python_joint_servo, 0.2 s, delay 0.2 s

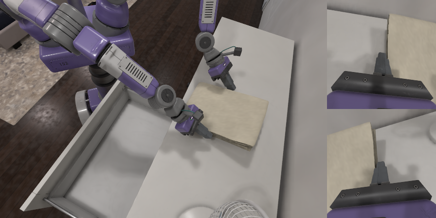R joints -32 89 3 47 72 -2 90, 628 323 863, 60 60 -53, 68 -73 -6, 0. L joints 66 38 28 115 7 -37 144, 475 519 864, 70 41 -58, 55 -83 7, 0. Torso joints 202. Camera 726 83 1405, -40 21 -89, 34 94 6
right.servo_j([-0.562, 1.550, 0.052, 0.816, 1.253, -0.034, 1.566])
right.gripper.move(0.000)
left.servo_j([1.145, 0.665, 0.494, 2.012, 0.125, -0.639, 2.505])
left.gripper.move(0.000)
torso.move(0.202)

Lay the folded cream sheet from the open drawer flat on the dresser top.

right.servo_j([-0.623, 1.698, -0.237, 0.615, 1.299, 0.104, 1.783])
left.servo_j([1.179, 0.766, 0.485, 1.939, 0.049, -0.656, 2.503])
